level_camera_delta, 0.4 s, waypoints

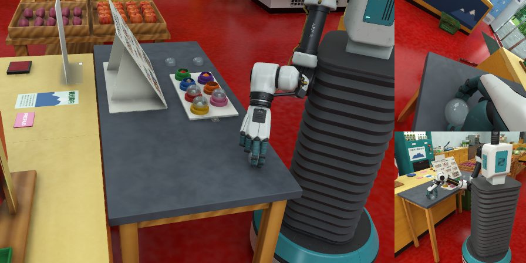R 202 629 854, 0 100 0, -20 0 -98, 50, tips 15 14 124, 24 79 126, 6 79 126, -10 40 66, -21 39 59. Base. Camera 1463, 3 55 84, 100 -5 0

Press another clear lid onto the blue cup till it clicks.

R500500500500500500492t500504500i500495500m500495499r500500500l501499499 B500500500
